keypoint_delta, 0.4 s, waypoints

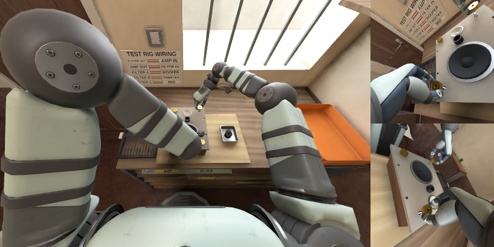R 77 490 448, 0 100 1, -86 0 -51, 10, tips 13 23 104, 13 55 105, 6 38 53, -9 36 47. L -58 493 253, 0 100 0, 56 0 -83, 10, tips 14 -23 104, 13 -55 105, 5 -37 53, -8 -36 47. Base. Head 0 55. Camera 636, 0 82 57, 100 0 0

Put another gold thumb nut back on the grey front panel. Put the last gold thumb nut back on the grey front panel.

R500509500490501494508500505t501514496i502486496m500500500r500500500 L501509500492500509505500492t500488496i502512496m500500500r500501501 B500500500
